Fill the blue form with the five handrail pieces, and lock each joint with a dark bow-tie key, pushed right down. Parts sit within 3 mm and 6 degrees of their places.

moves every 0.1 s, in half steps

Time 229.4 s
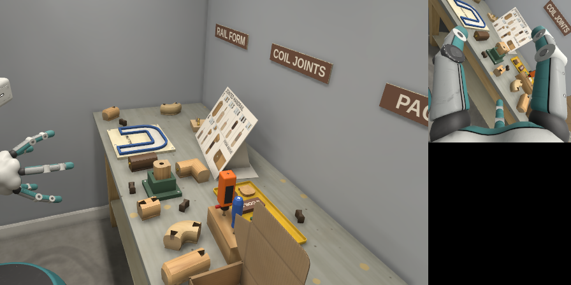C527 R396628430552529580577524441158t500410647i585472647m553573647r447573647l415472647e347512404

R498498501
Ri502499499l498499499
Ri510497495l490497495
Ri519494489l481494489
Ri518494489l482494489
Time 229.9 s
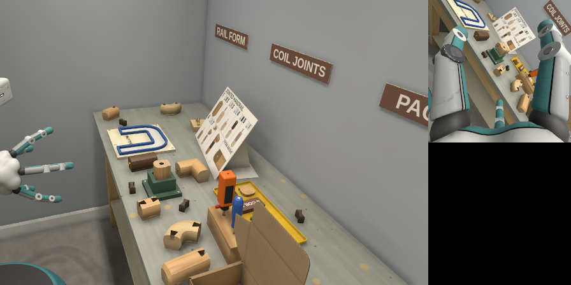C527 R396628430552529580577524441158t500410647i598468640m553573647r447573647l402468640e347512404

Ri516495489l484495489
Ri512496491l488496491
Ri507498494l493498494
Ri504499496l496499496
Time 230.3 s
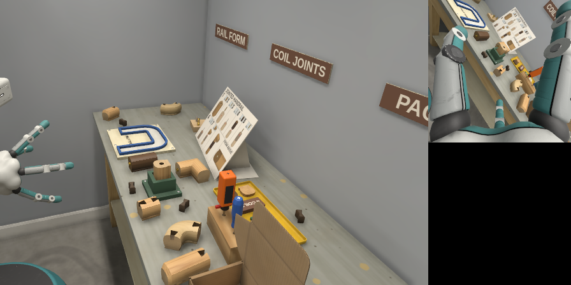C527 R396628430552529580577524441158t500410647i611464631m553573647r447573647l389464631e347512404

hold
R505498505492500500500t500504500m498497500r502497500
R512498511481498501500t500507500m496494500r504494500
R521496522465494501500t500510500m494492500r506492500
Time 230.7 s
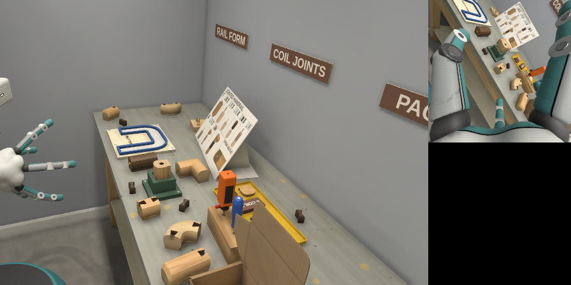C527 R397628431551535578578520440156t500414647i612464629m551570647r449570647l388464629e347509407

R533494533448492501500t500510500m494492500r506492500
R541494540438488501500t500509500m494491500r506491500
R544496544432482501500t500507500m494491500r506491500
R548496545430476501500t500505500m494491500r506491500
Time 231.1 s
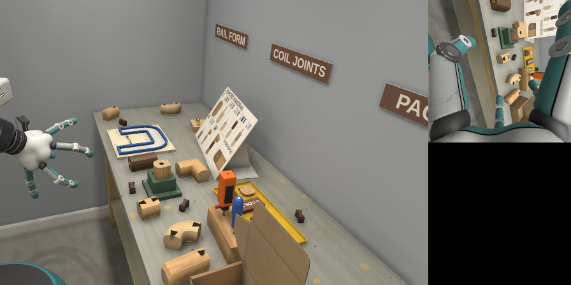C527 R407628440543571556585491448128t500427647i613464629m542558647r458558647l387464629e345494429

R548498545430472499500t500505500m494491500r507491500
R547500543433466497500t500506500m493491500r507491500
R543504540437458496500t500507500m493491500r507491500
R544506536444450492500t500508500m493491500r507491500
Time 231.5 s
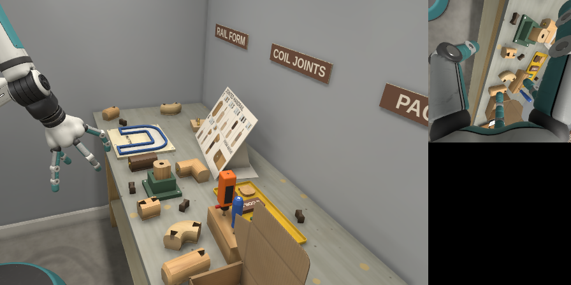C527 R417630449533591526594470485106t500434647i613464629m534547647r466547647l387464629e343488448

R543510534452446488500t500508500m493491500r507491500
R537514532457442489500t500509500m497496500r503496500
R535518532459438490500t500508500m497496500r503496500
R538522530463436492500t500508500
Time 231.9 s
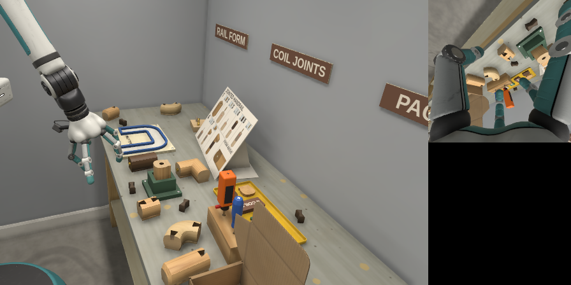C527 R425633455532594512588466532090t500443647i613464629m530541647r470541647l387464629e348490455

R540526531467436493500
R540530531470434496500t500505500
R538534528473434499500t500502499m498498499r501498499
R535536525473434499500t500506499i499500501m496495499r503495499l501500501
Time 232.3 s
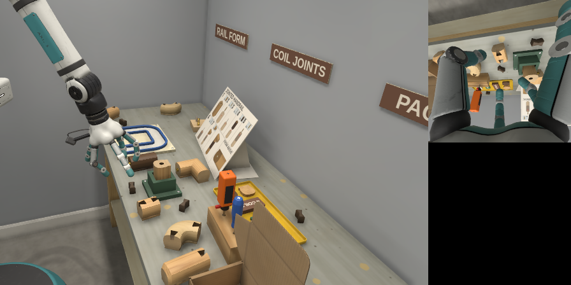C527 R436641463530595505554479582081t500450647i613464629m528539647r472539647l387464629e359496459

R533536525473432499500t500502500i500500501m500500499r500500499l500500501
R531538523473432501500m501501500r499501500
R528538520470434503500
R525538517472438503500
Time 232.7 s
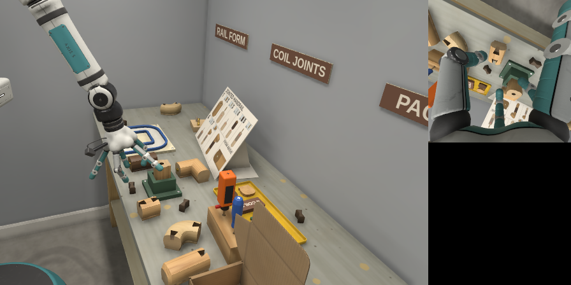C527 R443650468527596499505500600080t500452647i613463629m528539646r472539646l387463629e368504464

R523536516474440506500
R520534511476444506500
R518532511478450505500
R517536506482460506500
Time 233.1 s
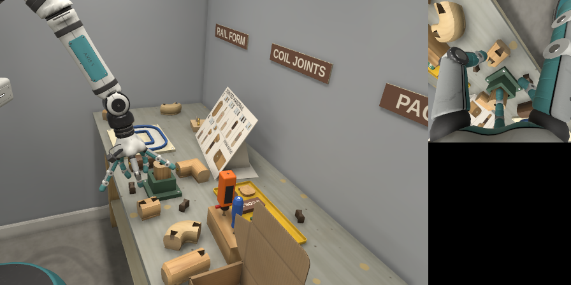C527 R448658470524597492465517592080t500451647i612464630m528539646r472539646l388464630e375511468

R515540504486470505500
R513542499491482502500
R512538495498492500500
R505526495
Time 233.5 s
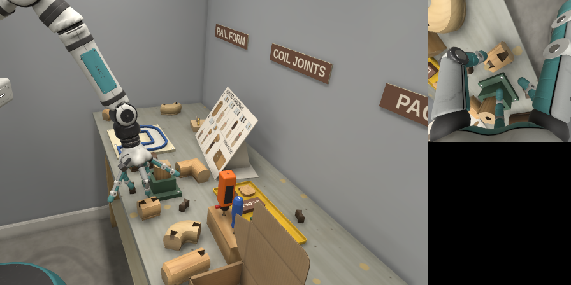C527 R450666471523597490453520586080t500451647i612464630m528539646r472539646l388464630e381520470

R501512496
hold
hold
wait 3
R497498497
